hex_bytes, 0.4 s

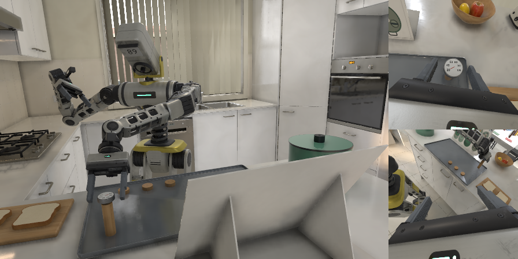R -532 121 1169, 66 56 -50, -32 -40 -86, 110. L -244 315 612, 9 64 -76, -99 0 -11, 72. Base. Camera 430, -1 23 97, 100 4 0

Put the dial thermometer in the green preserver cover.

8008008008008008000007FF7FE8057EB7FD813D56800800800
